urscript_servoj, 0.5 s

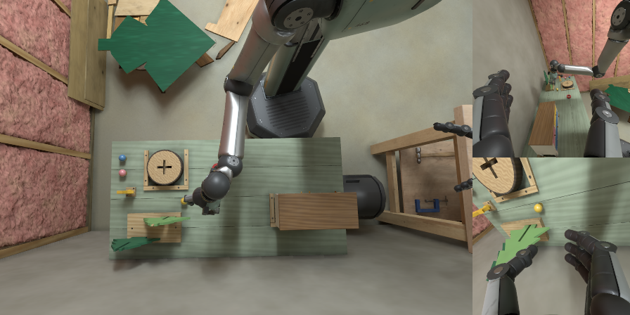R joints 4 19 22 101 27 -93 -116, 472 -590 204, 20 -36 -91, 41 87 -25, 44, tips 0 -32 145, 23 30 147, 0 30 147, -23 30 147. L joints 45 42 -24 105 -65 39 127, 498 54 558, -13 -99 -7, -94 14 -32, 126, tips 0 76 145, 23 -74 147, 0 -74 147, -23 -74 147. Torso joints 936. Base. Camera 441 -456 1190, -10 3 -99, 25 97 0
servoj([0.0634, 0.3366, 0.3923, 1.7622, 0.4723, -1.6258, -2.0208]) # right
rq_move(166) # right
set_thumb([0.000, -0.032, 0.145]) # right
set_index([0.023, 0.030, 0.147]) # right
set_middle([0.000, 0.030, 0.147]) # right
set_ring([-0.023, 0.030, 0.147]) # right
servoj([0.7769, 0.7385, -0.4196, 1.8318, -1.1262, 0.6797, 2.2135]) # left
rq_move(0) # left
set_thumb([0.000, 0.076, 0.145]) # left
set_index([0.023, -0.074, 0.147]) # left
set_middle([0.000, -0.074, 0.147]) # left
set_ring([-0.023, -0.074, 0.147]) # left
set_torso([0.936])
set_base([0.000, 0.000, 0.0000])

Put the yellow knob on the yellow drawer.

servoj([0.3659, 0.3931, 0.7919, 1.2682, 0.0156, -1.7379, -2.7164]) # right
servoj([0.7763, 0.7388, -0.4188, 1.8330, -1.1261, 0.6804, 2.2140]) # left
set_base([0.000, 0.000, 0.0003])
